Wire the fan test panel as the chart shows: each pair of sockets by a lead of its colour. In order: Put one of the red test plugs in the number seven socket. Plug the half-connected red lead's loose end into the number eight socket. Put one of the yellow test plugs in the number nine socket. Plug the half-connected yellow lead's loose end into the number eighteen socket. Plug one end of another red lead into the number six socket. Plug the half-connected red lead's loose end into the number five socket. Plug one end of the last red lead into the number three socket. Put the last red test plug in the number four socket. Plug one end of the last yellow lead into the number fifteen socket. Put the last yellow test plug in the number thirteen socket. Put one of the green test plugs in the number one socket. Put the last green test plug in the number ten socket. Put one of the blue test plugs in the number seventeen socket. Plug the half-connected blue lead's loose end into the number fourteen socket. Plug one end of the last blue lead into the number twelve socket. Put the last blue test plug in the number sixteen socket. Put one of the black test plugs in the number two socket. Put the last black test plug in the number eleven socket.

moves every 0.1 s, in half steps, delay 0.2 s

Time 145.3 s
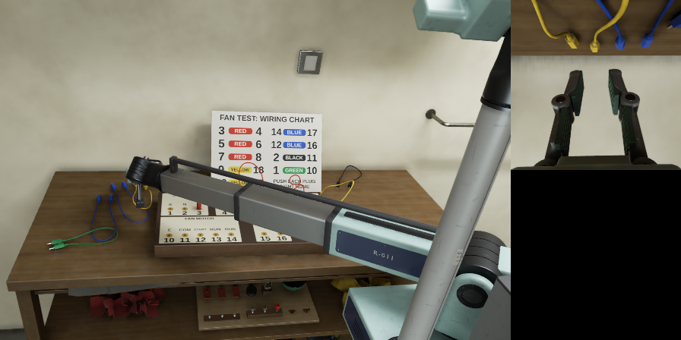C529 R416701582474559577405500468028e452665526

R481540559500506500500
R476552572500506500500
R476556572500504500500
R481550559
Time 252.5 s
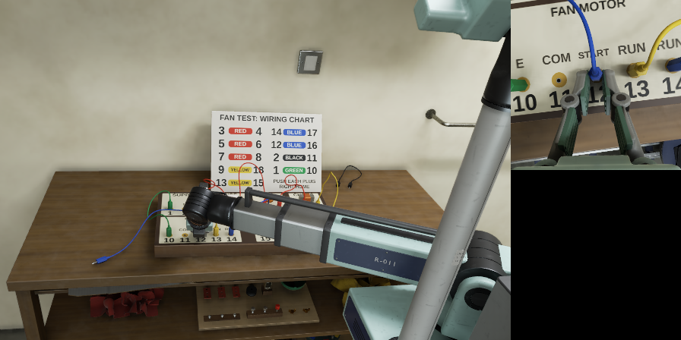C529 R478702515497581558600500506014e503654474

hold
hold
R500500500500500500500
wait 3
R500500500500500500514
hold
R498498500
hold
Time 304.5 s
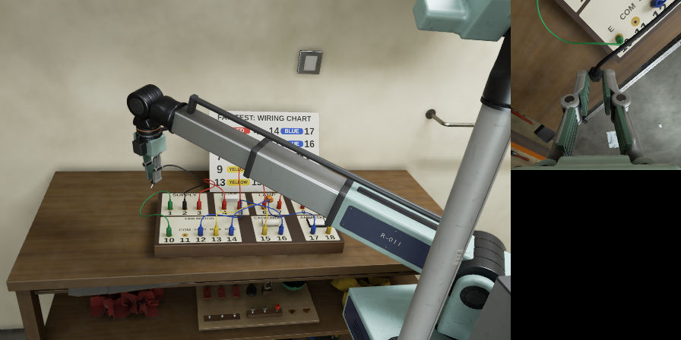C529 R446659519507599512583501445014e463608505

R586564457556456476500
R564596473552462480500
R543618489545466486500
R526630506533476491500
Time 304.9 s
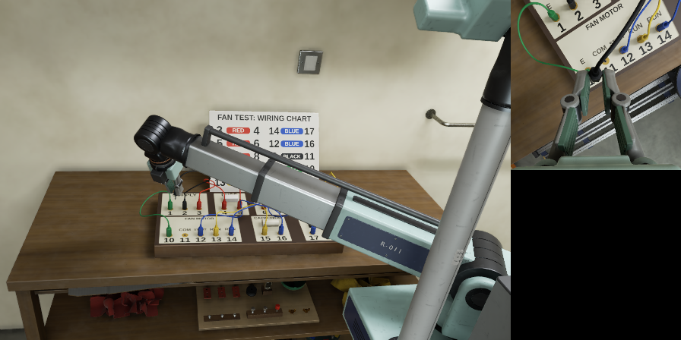C529 R461665511515588545595501468014e475617480

R513628515520484496500
R507602517
R503574512
R502540506
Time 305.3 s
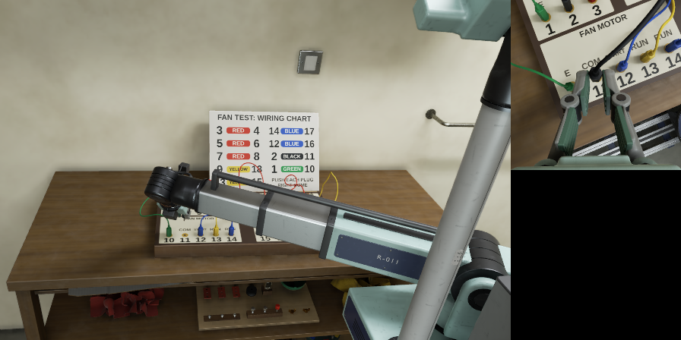C529 R466686512512577563598500481014e483640469

hold
hold
hold
hold
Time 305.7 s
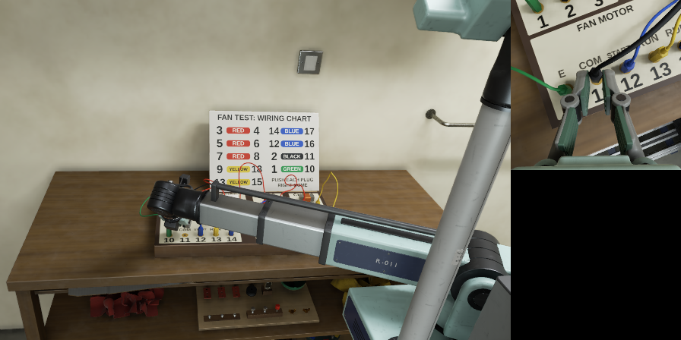C529 R466693513512576563598500481014e483649470

R500508500
R500518502
R500524502
R500524502
R500522500
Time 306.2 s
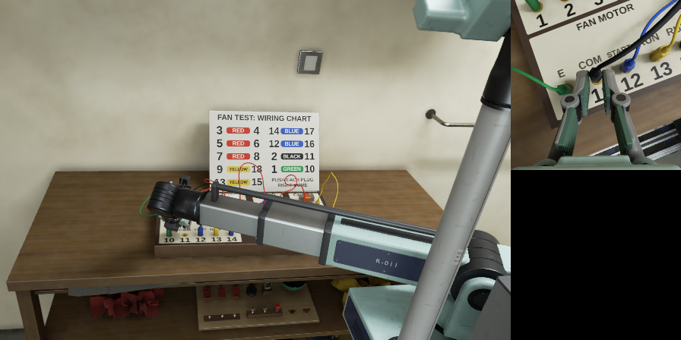C529 R466694513512577563598500481014e483650470

R500518500
R500516500
R500512500
R500508500498500500500
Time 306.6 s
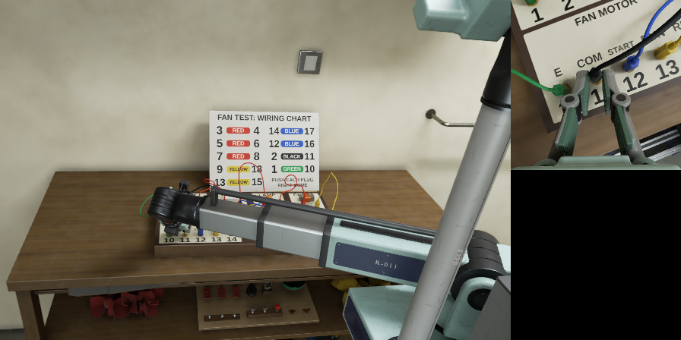C529 R466698513512577563598500481014e483653470

hold
hold
hold
R500514502
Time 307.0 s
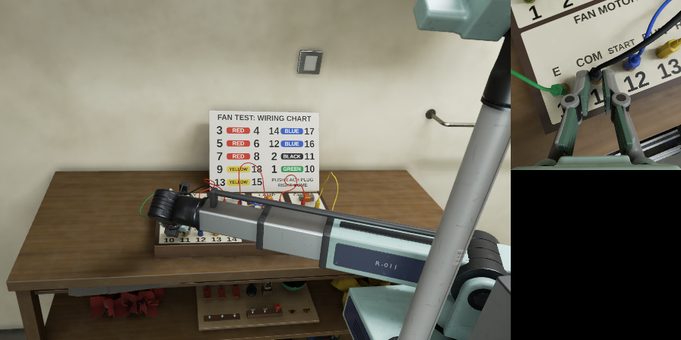C529 R466699513512577563598500481014e483654470

R500522502496500500500
R500530504
R500530504496500502500
R500528504
hold
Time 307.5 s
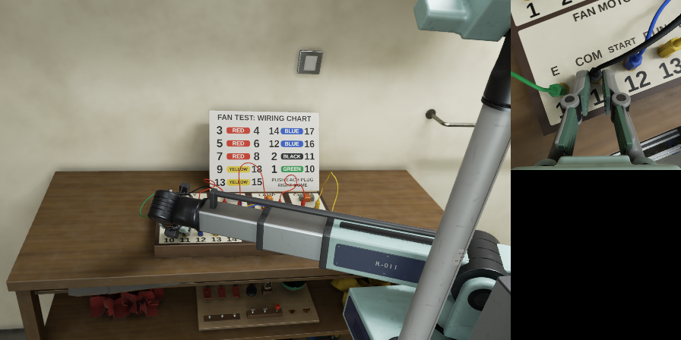C529 R466700513512577563598500481014e483655471

hold
R500518502494500500500
hold
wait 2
R500512502496500500500
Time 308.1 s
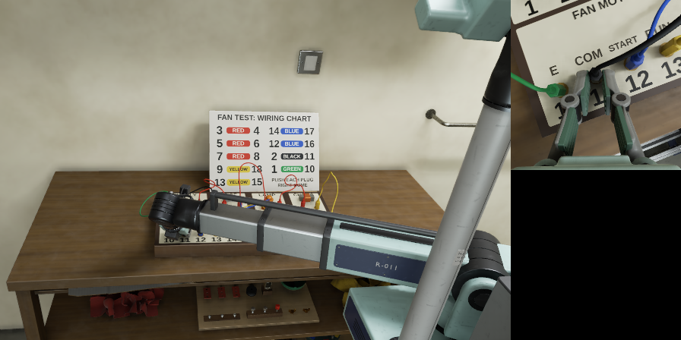C529 R466702513511577563598501482014e483656471

R500506502
R500502502498500500500
R500498500
hold
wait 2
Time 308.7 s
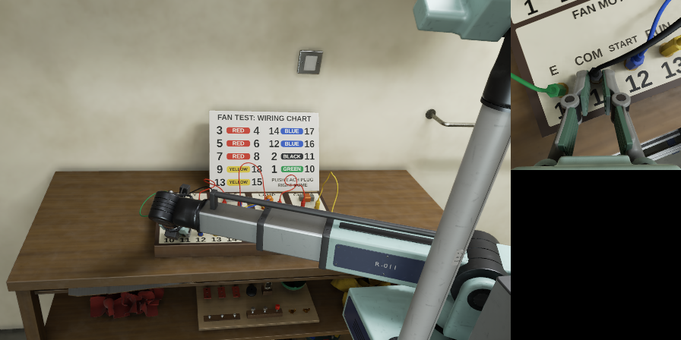C529 R466702513512577562598500482014e483656471

hold
R500498500500500500514
hold
hold
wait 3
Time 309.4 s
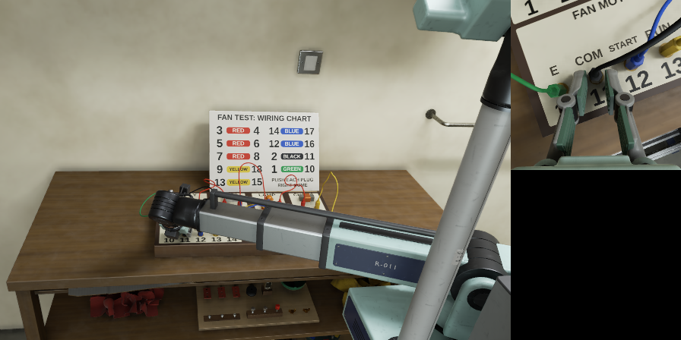C529 R466701513512578562598500482027e483655471

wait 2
R499490492
R496476480
R491448457
R489422439
